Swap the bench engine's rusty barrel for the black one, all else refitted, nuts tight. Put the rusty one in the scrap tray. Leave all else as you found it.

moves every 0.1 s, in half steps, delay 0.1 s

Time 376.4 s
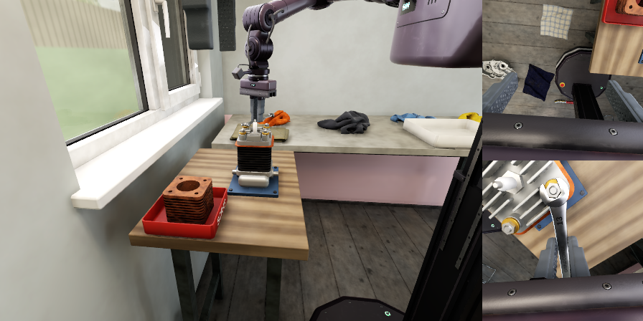C523 R512549450498600502428497570013e568452491 L493497324500600500514500599110e542416266

R527498465495538497500
R525498464495538495500e487498494
R522498462495538497500e487496494
R522498458495538497500e485496492
R517498457495538497500e480498489
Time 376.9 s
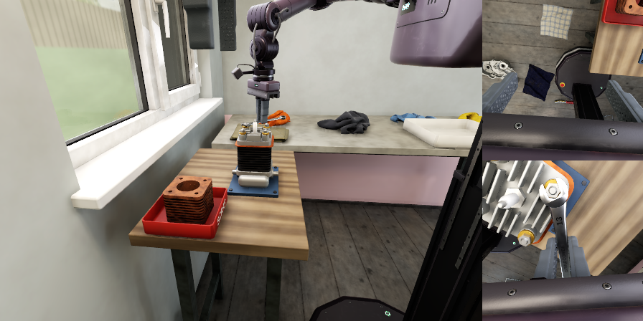C523 R516549445498600503460497591013e566451490 L494497324500600500514500599110e542416266

R515498455493538497500e482500491
R513498453493538497500
R509498454493536497500
R508498460493524497500
R506498461
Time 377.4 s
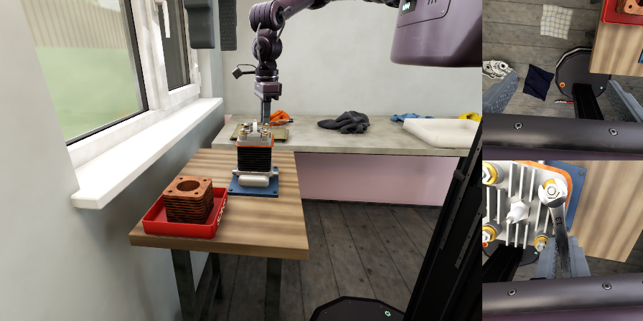C523 R517549441500600504486496599014e562451488 L494497325500600499514501599110e542416266

hold
hold
R504498475492500499500
R503498483490496500500
R501498492492494499500
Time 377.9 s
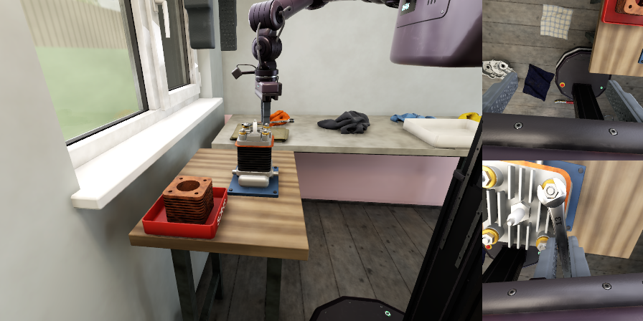C523 R517549441500600503484497599013e563451488 L494497324500600500513500599110e542416266

R502498500494492501500
R506498501494494501500
R511498504
R517498507
R524498508
